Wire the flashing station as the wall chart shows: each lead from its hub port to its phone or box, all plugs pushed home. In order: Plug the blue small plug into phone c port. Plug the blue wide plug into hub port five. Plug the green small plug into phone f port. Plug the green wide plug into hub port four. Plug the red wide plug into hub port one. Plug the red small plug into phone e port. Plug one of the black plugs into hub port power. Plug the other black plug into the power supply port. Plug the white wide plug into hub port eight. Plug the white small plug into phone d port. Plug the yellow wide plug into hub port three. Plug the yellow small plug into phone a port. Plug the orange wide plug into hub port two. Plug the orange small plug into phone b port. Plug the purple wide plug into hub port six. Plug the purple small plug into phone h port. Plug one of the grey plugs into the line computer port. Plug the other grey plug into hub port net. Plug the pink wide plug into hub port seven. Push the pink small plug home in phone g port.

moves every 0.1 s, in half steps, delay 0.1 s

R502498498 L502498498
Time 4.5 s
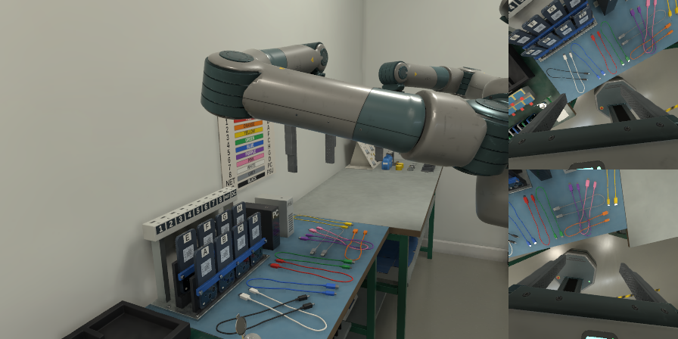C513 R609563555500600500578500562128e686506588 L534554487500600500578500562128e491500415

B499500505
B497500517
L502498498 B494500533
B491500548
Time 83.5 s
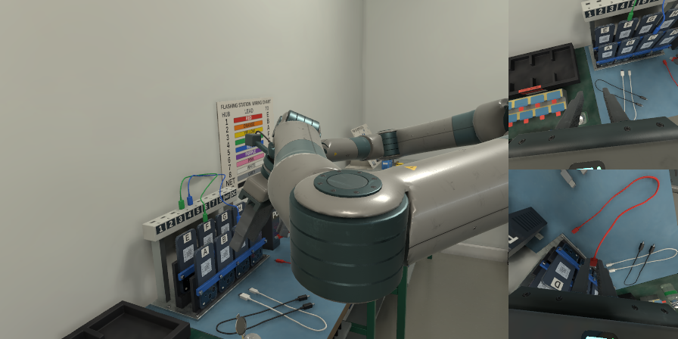C513 R514611519464592488536502407016e613555570 L489581436459586529557500582046e520535332

R533444464518398475500
R534444468521398479500
R532444473526398482500
R531444475528398485500
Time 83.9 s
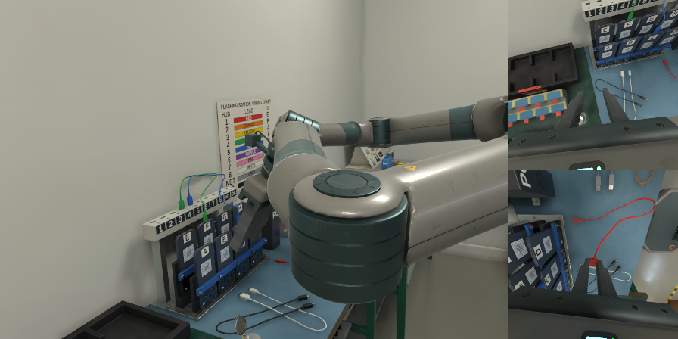C513 R520601512490598484588501452016e601541565 L489581435459586529557500582046e520535332

R527444478529398491500
R525444480532398495500
R523444480530398499500
R521442479531400505500
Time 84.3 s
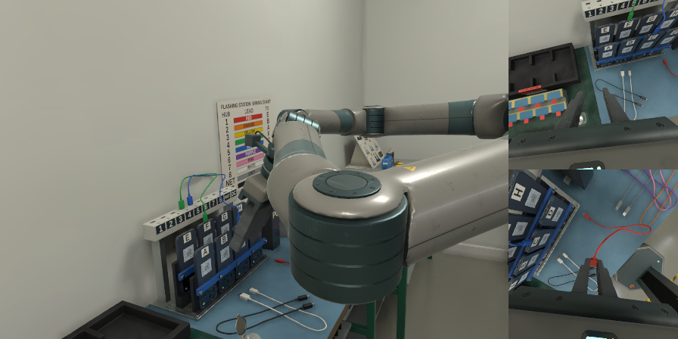C513 R524592509499600497600501505016e595533560 L489581435459586529557500582046e520535332

R519442477530400510500
R516442475528400514500
R512442476525400516500
R512442474521398521500
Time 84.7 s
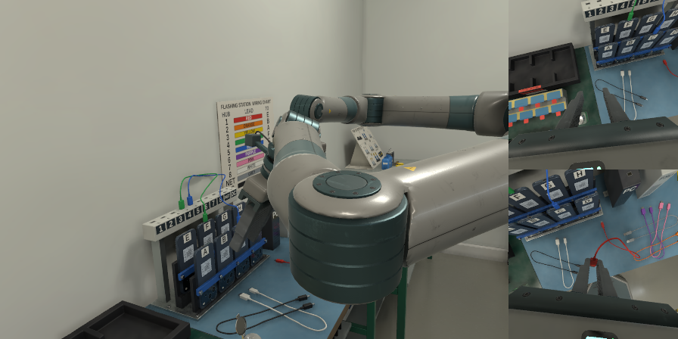C513 R527581504487598513574501567016e593521557 L489581435459586529557500582046e520535332

R511442470516398524500 L505500505500502500500
R511438468512402526500 L510504513500506502500
R511428468510412525500 L527514532503518506500
R510412472505426521500 L545526556507532507500
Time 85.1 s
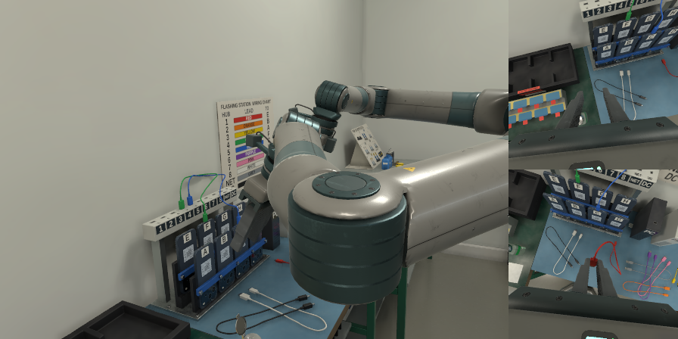C513 R528572499468594509530501596016e598517562 L489582437459586530559500581046e520535332

R507386481502448516500 L566540585512550510500
R504364489501470508500 L581550607514562512500
R503346493501486504500 L593556619516570514500
R504338497 L598556620520572511500
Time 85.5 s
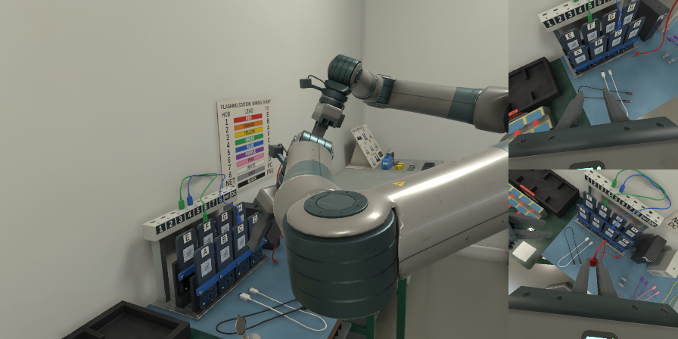C513 R529552496458591500500500600016e603509565 L500590452465582546580500560046e519541335

R504340499 L597554616522570509500
R504352499 L591550605519564507500
R504382499 L574540584517550505500
R504416499 L552528561513536504500e494522529
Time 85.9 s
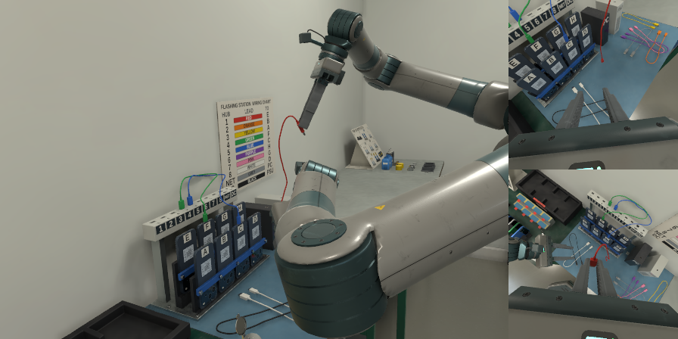C513 R529523496458591499499500600016e605491560 L518600473486573567598500520046e518552344

R502454502 L530514534508520501500
hold
R502494502
hold
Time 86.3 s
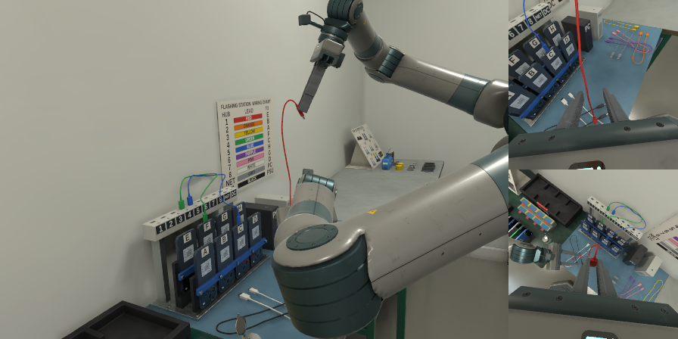C513 R529518496458591499499500600016e605488559 L521602477492571570599500512046e517553345

hold
hold
hold
R504498501
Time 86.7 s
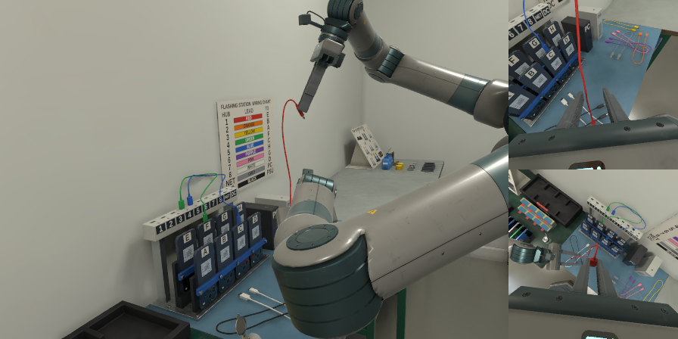C513 R529518496458591500499500600016e605488559 L521602477492571570599500512046e517553345

hold
hold
hold
hold
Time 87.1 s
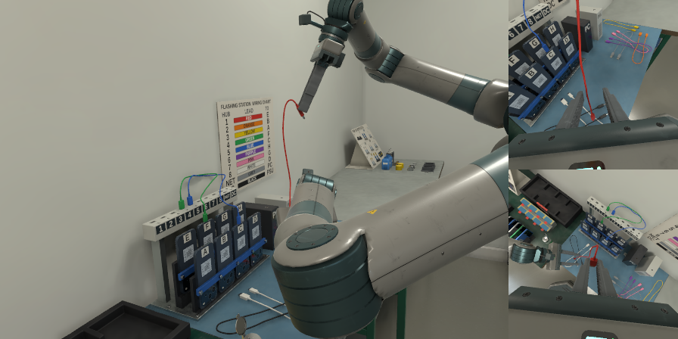C513 R529518496458591500499500600016e605488559 L521602477492571570599500512046e517553345

hold
hold
hold
hold
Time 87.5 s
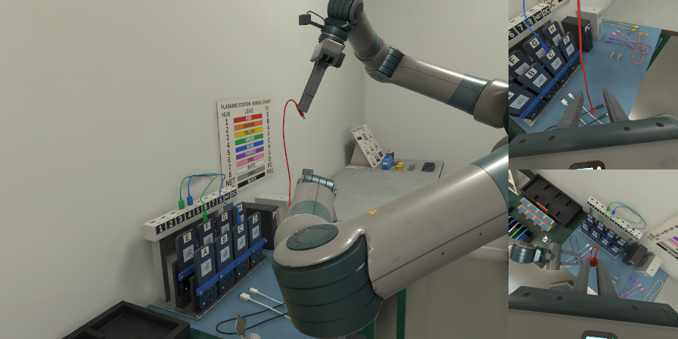C513 R529518496458591500499500600016e605488559 L521602477492571570599500512046e517553345

hold
hold
hold
hold
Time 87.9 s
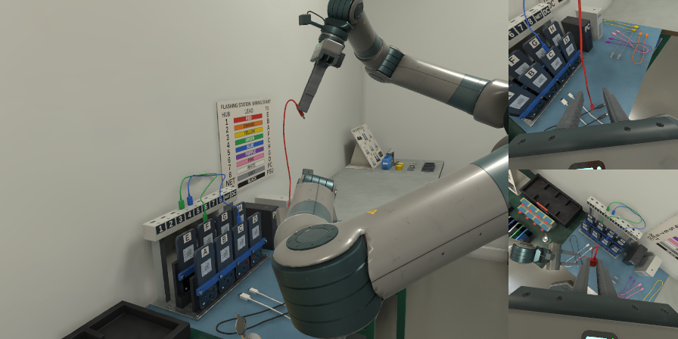C513 R529518496458591500499500600016e605488559 L521602477492571570599500512046e517553345

hold
hold
hold
hold
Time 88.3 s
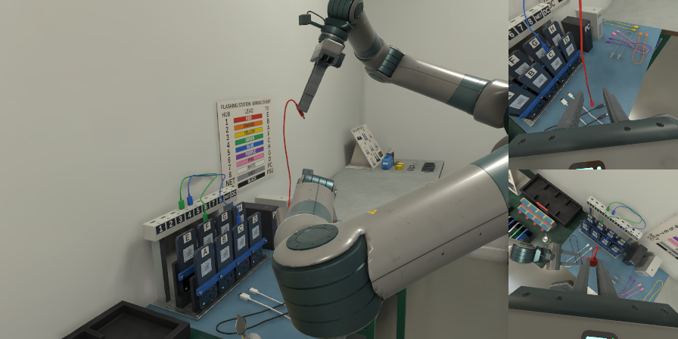C513 R529518496458591500499500600016e605488559 L521602477492571570599500512046e517553345

hold
hold
hold
hold
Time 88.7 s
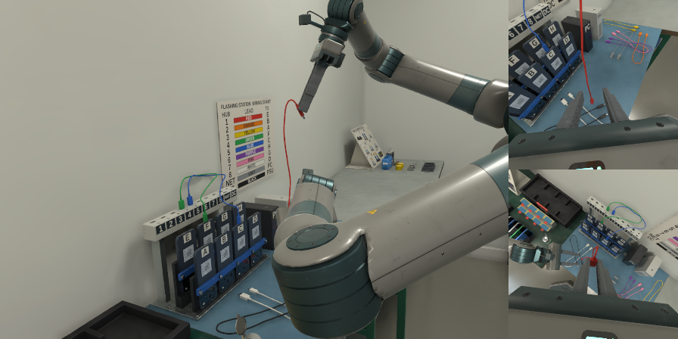C513 R529518496458591500499500600016e605488559 L521602477492571570599500512046e517553345

hold
hold
hold
hold
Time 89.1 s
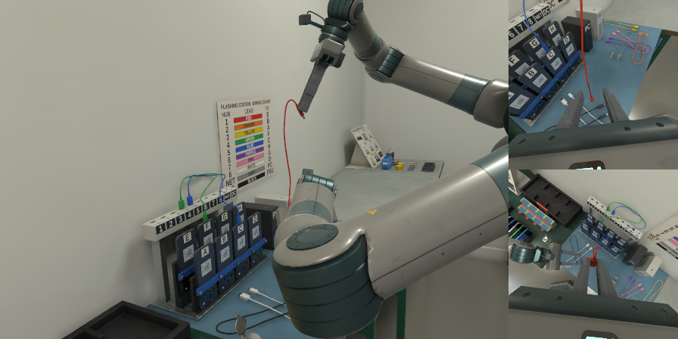C513 R529518496458591500499500600016e605488559 L521602477492571570599500512046e517553345

hold
hold
hold
hold
